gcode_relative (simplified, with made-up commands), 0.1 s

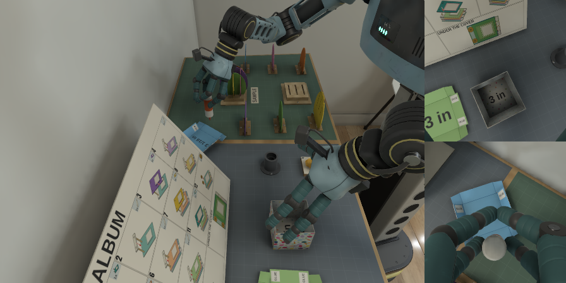R 531 -178 133, 55 15 -82, 27 -96 0, 0, tips 19 -5 131, 19 9 130, -19 17 131, -19 -19 131. L 439 200 173, 44 -37 -82, -65 -76 0, 112, tips 19 94 113, 19 -93 114, -19 -93 114, -19 93 114. Base. Camera 612 460 600, -10 -70 -71, -97 22 -8

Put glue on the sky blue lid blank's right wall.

T1 G91 G1 X12.7 Y-5.4 Z-4.2 A0.2 B-0.2 C0.0 S0.0
